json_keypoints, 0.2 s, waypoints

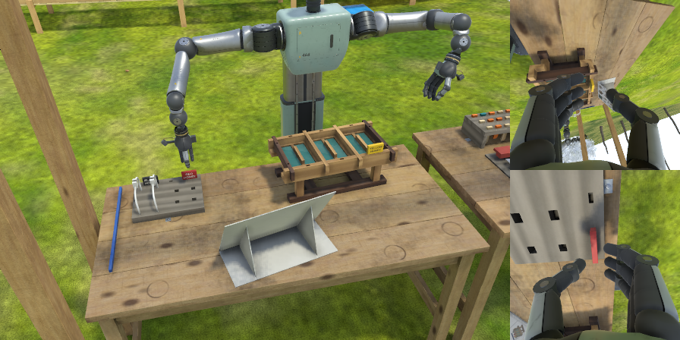R 272 -657 126, -1 2 -100, -100 1 1, 28, tips 0 -24 145, 23 22 146, 0 22 147, -23 22 147. L 452 411 383, 29 -50 -82, 95 8 29, 34, tips 0 27 145, 23 -25 147, 0 -25 147, -23 -25 147. Base. Camera 1954 -604 1251, -80 12 -59, 19 98 -6
{"right": {"points": [273.2, -659.6, 245.6, 296.3, -657.8, 125.4, 248.2, -657.2, 125.8], "thumb": [0.0, -23.6, 144.6], "index": [23.0, 21.6, 146.3], "middle": [0.0, 22.2, 147.0], "ring": [-23.0, 21.6, 146.8]}, "left": {"points": [417.1, 471.3, 481.4, 477.3, 413.3, 391.2, 425.9, 409.1, 375.7], "thumb": [0.0, 26.6, 144.8], "index": [23.0, -25.1, 146.7], "middle": [0.0, -25.0, 146.8], "ring": [-23.0, -25.0, 147.0]}, "base": [0.0, 0.0, 0.000]}

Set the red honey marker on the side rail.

{"right": {"points": [272.6, -658.8, 236.7, 296.2, -657.9, 116.6, 247.9, -656.9, 116.8], "thumb": [0.0, -23.7, 144.6], "index": [23.0, 21.7, 146.2], "middle": [0.0, 22.4, 147.0], "ring": [-23.0, 21.7, 146.7]}, "left": {"points": [416.5, 471.8, 481.4, 477.0, 414.1, 391.2, 425.1, 409.6, 375.6], "thumb": [0.0, 26.5, 144.7], "index": [23.0, -24.5, 146.7], "middle": [0.0, -24.4, 146.7], "ring": [-23.0, -24.4, 146.9]}, "base": [0.8, -0.3, 0.000]}
